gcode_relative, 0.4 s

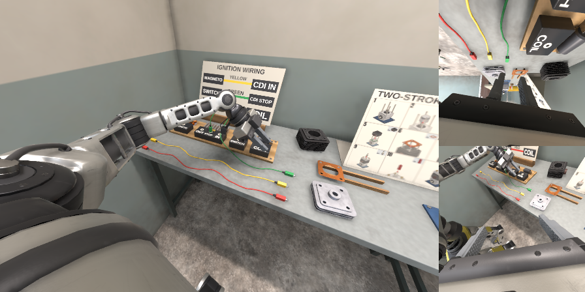R 265 -235 311, 34 69 -64, 88 -48 -5, 110. L 536 144 115, 23 -70 -67, 97 13 20, 30. Base. Head 35 40. Camera 110 48 446, 63 44 -64, 57 -82 0

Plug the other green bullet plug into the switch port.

T2 G91 G1 X4.8 Y-46.7 Z-46.7 A-2.8 B9.2 C1.6 S29.8
